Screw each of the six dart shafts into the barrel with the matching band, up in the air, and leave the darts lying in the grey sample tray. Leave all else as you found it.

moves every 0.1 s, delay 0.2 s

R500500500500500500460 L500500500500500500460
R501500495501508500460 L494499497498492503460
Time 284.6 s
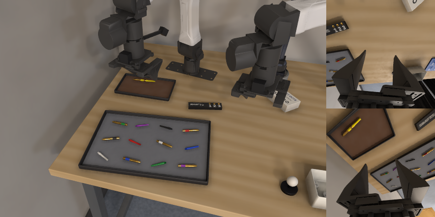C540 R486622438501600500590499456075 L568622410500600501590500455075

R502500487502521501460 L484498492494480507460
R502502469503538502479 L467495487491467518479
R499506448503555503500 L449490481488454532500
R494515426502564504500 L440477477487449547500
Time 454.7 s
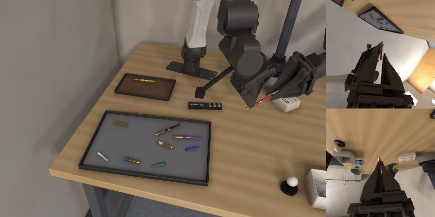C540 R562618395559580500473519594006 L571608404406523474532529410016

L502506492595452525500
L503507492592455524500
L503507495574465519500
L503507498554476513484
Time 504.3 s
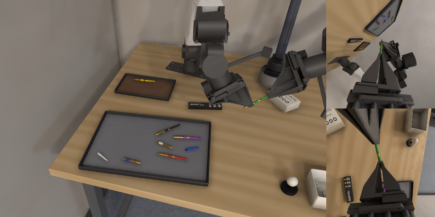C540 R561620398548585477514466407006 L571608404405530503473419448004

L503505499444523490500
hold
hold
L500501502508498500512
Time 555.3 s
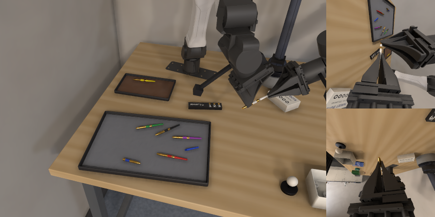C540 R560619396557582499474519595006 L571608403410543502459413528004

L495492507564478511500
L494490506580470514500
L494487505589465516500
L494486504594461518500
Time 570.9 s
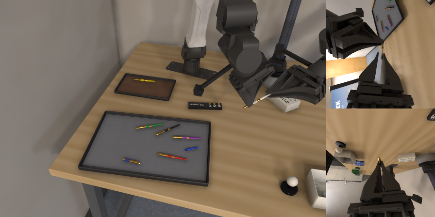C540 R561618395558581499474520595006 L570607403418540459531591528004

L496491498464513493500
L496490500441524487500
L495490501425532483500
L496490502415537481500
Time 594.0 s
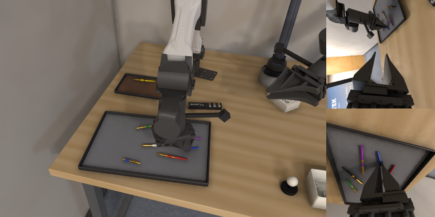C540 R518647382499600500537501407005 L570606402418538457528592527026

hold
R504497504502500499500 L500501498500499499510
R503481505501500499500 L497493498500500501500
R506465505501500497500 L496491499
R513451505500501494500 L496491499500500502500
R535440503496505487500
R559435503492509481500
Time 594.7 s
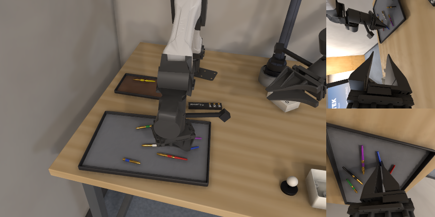C540 R519646383500600502537502407005 L570606402418538457528592527036

R579435509491510476500
R592439514490510473500
R595447524493509472500
R590456530496508473500
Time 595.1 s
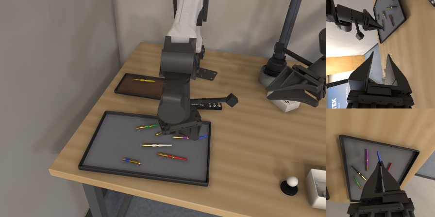C540 R526633382508600497533495406005 L570605402418538457528592527036

R581463533498507478500
R571467533499505483500
R557474528499502489500
R541482522498499493500
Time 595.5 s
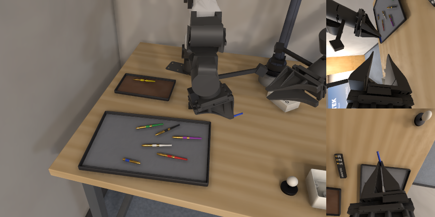C540 R549622391528596493527485405005 L570605402418538457528592527036

R525489514
hold
hold
hold
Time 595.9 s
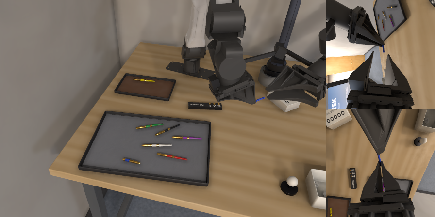C540 R563617398536593493527483405005 L570605402418538457528592527036

hold
hold
R503494501
hold
hold
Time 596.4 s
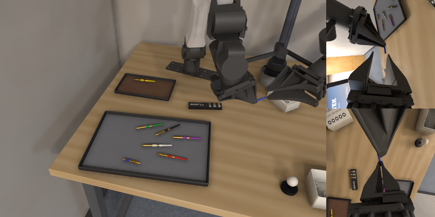C540 R563617399536593493526483405005 L570605402418538457528592527036

R507491502499500496500 L498495500495502499500
R511488503499499493500 L498497500491504497490
R515486505500499490500 L498498500490505496500
R517484505500498488500
R516485505500498489500
R513487505500499491500
hold
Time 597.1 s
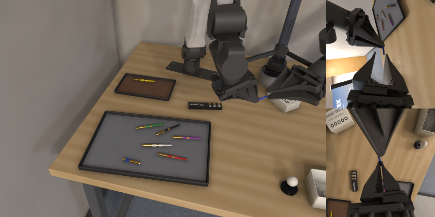C540 R565616399539592494526482405005 L570606402418538457531592523026

hold
hold
L497494500499501501474
hold
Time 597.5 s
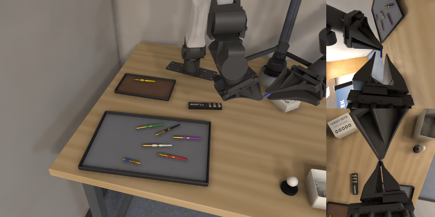C540 R567614399545589495526481405005 L570606402418538457533593519026

R504494503
hold
hold
hold
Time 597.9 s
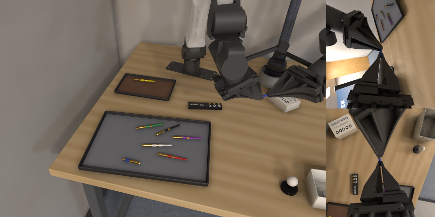C540 R567614399545589495526481405005 L570606402418538457533593518003

R504494503499500498517
hold
hold
hold
R497497502500499500500
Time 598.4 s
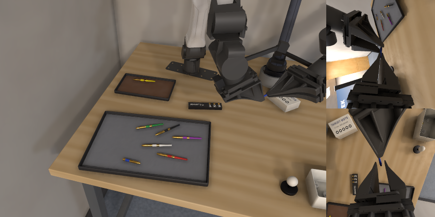C540 R567614399545589495526481405022 L570606402418538457533593518003

R484501500501499504500
R466504493502501509500
R445507483502504514500
R425511469502509519500
R411517460502513523500
R405522458503516526500
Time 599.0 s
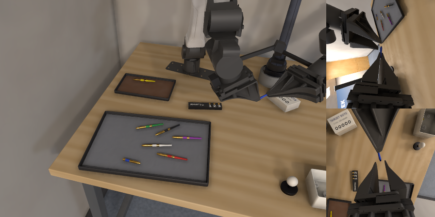C540 R563614399543590495525483405022 L570606402418538457533593518003

R403524461504519527500
R401525464504520527500
R399526468504521527500
R398527472504521526500
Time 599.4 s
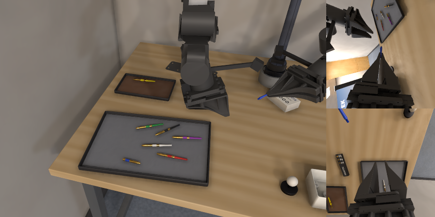C540 R538618385523597489513486402022 L570606402418538457533593518003

R398528475504521525500
R398529477503521525500
R399529476501520524500
R404532477499519522500
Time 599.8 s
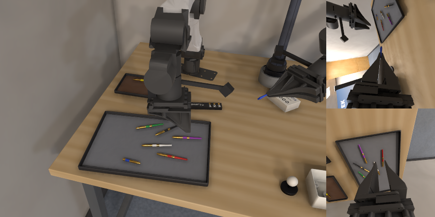C540 R513623377501599488498488401022 L570606402418538457533593518003

R411536477498516519500
R429540485499513514500
R453543496502509507500
R473539503504506502500
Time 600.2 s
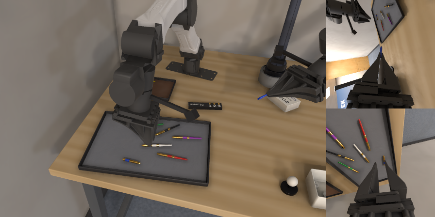C540 R493629373484598490486488402022 L570606402418538457533593518003

R488529505
R496522505504502499500
hold
hold
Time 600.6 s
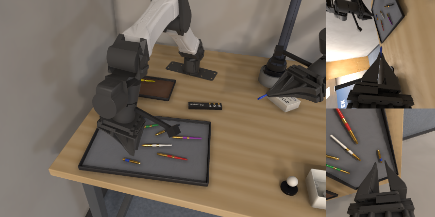C540 R482638372478597492480488403022 L570606402418538457533593518003

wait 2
R498516499501501499500
R497519496500500499500
R496526495
R495533495500499498500
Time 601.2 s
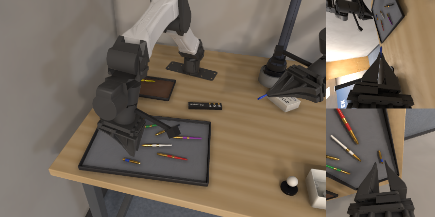C540 R482638372478597493480488403022 L570606402418537457533593518003

R496539497
R497542500502499497500
R498538503503499497500
R499531505504500497500
